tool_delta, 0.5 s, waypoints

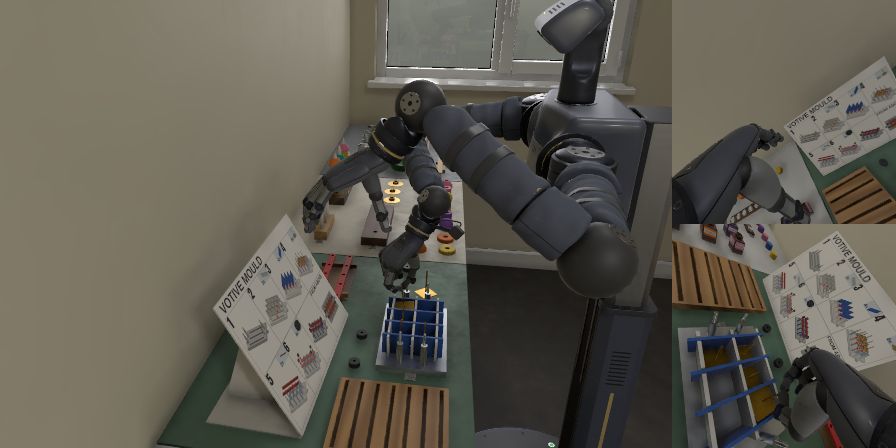R 145 707 1190, 5 99 9, -87 9 -49, 0, tips 18 38 106, 19 52 108, 6 45 64, -10 41 58, -22 41 53. L 18 386 861, 0 100 0, 98 0 -17, 96, tips 15 12 123, 21 -106 124, 4 -106 125, -13 -107 122, -28 -104 102. Base. Camera 813, 0 41 91, 100 1 0

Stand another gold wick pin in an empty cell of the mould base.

R501494532482502501500t501504498i501496498m500500500r500500500l500500500 L500500500 B500500500
